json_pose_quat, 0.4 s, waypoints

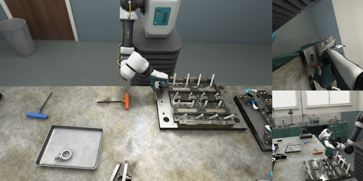R 453 -20 33, 42 23 -88, -37 93 7, 2, tips 18 34 106, 18 58 108, 6 43 69, -10 41 61, -21 41 55. Camera 1022 -208 686, -66 6 -75, 5 100 5
{"arm": {"position": [0.453, -0.020, 0.033], "rotation": [0.236, -0.175, 0.952, 0.079], "gripper": 0.002, "thumb": [0.018, 0.034, 0.106], "index": [0.018, 0.058, 0.108], "middle": [0.006, 0.043, 0.069], "ring": [-0.010, 0.041, 0.061], "little": [-0.021, 0.041, 0.055]}}

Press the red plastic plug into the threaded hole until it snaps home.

{"arm": {"position": [0.453, -0.020, 0.031], "rotation": [0.198, -0.171, 0.961, 0.088], "gripper": 0.000, "thumb": [0.017, 0.035, 0.105], "index": [0.018, 0.056, 0.107], "middle": [0.006, 0.043, 0.068]}}
